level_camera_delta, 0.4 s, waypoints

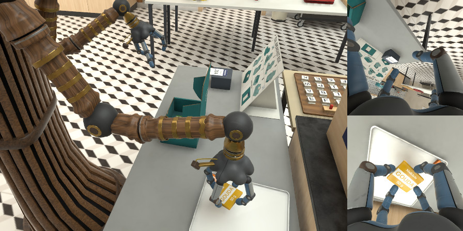R 174 762 585, 1 100 0, 65 -1 76, 80, tips 0 -49 178, 46 0 178, 0 51 178, -44 0 178. L -92 629 1392, 55 83 7, -83 54 10, 61, tips 0 41 179, 146 0 157, 0 -40 179, -146 0 158. Base. Camera 841, 0 60 80, 100 0 0

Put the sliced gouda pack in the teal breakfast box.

R398463610499508493485t500507498i489500497m500489497r511500496 L499500500500500500499t500500500i501500500m500500500r500500500
